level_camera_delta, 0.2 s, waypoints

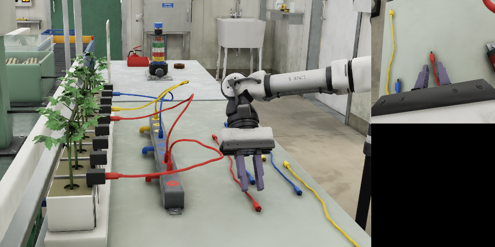R 145 394 877, 10 76 -64, -99 0 -15, 22. Base. Camera 432, 0 29 96, 100 -2 0

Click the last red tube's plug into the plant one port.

R500500496 B500500500
